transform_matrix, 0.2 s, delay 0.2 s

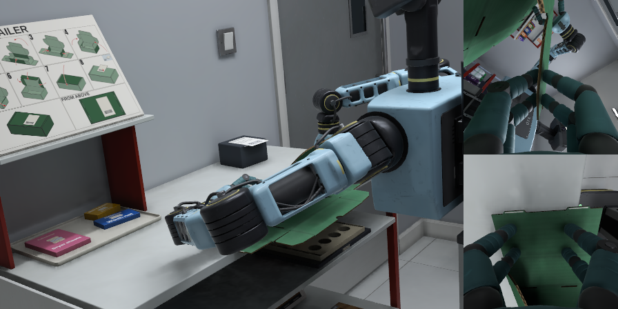R 435 -222 868, 0 3 -100, -100 2 0, 58, tips 19 -38 131, 19 37 131, -19 37 131, -19 -36 131. L 382 148 955, -20 -98 7, 69 -9 72, 0, tips 18 7 129, 19 -5 131, -19 -7 131, -19 6 129. Base. Camera -520 1226 1412, 65 -72 -25, -75 -65 -11
right matrix: -0.015 -1.000 0.002 0.435 -0.999 0.015 0.034 -0.222 -0.034 -0.002 -0.999 0.868; gripper: 0.058; thumb: 0.019 -0.038 0.131; index: 0.019 0.037 0.131; middle: -0.019 0.037 0.131; ring: -0.019 -0.036 0.131
left matrix: 0.699 0.688 -0.196 0.382 -0.188 -0.088 -0.978 0.148 -0.690 0.720 0.068 0.955; gripper: 0.000; thumb: 0.018 0.007 0.129; index: 0.019 -0.005 0.131; middle: -0.019 -0.007 0.131; ring: -0.019 0.006 0.129
base: 0.000 0.000 0.000

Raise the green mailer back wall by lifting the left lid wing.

right matrix: -0.021 -1.000 -0.001 0.435 -0.999 0.021 0.049 -0.223 -0.049 0.002 -0.999 0.857; gripper: 0.056; thumb: 0.019 -0.039 0.132; index: 0.019 0.034 0.133; ring: -0.019 -0.037 0.131
left matrix: 0.163 0.981 -0.101 0.461 -0.206 -0.066 -0.976 0.151 -0.965 0.180 0.192 0.994; thumb: 0.019 -0.015 0.116; index: 0.019 0.031 0.100; middle: -0.019 0.028 0.104; ring: -0.019 -0.024 0.108
